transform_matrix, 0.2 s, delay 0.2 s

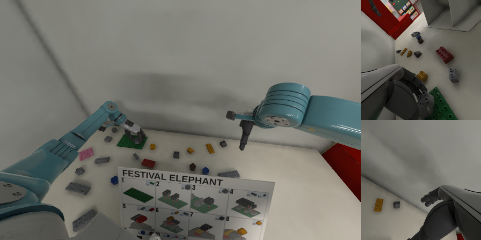R 514 -57 259, 0 0 -100, 100 0 0, 96, tips 15 -12 123, 21 106 124, 4 106 125. L 464 445 48, 0 0 -100, -29 96 0, 24, tips 15 -28 124, 24 -67 125, 6 -67 125. Base. Camera 148 34 586, 70 30 -65, 40 -92 0
right matrix: 0.001 1.000 0.000 0.514 1.000 -0.001 0.000 -0.057 0.000 0.000 -1.000 0.259; gripper: 0.096; thumb: 0.015 -0.012 0.123; index: 0.021 0.106 0.124; middle: 0.004 0.106 0.125
left matrix: -0.958 -0.286 0.000 0.464 -0.286 0.958 0.005 0.445 -0.002 0.004 -1.000 0.048; gripper: 0.024; thumb: 0.015 -0.028 0.124; index: 0.024 -0.067 0.125; middle: 0.006 -0.067 0.125
base: 0.000 0.000 0.000

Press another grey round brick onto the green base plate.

right matrix: 0.001 1.000 0.000 0.514 1.000 -0.001 0.000 -0.058 0.000 0.000 -1.000 0.259
left matrix: -0.958 -0.286 0.001 0.465 -0.286 0.958 0.003 0.445 -0.001 0.003 -1.000 0.034; gripper: 0.008; thumb: 0.017 -0.055 0.115; index: 0.022 -0.053 0.121; middle: 0.006 -0.054 0.120
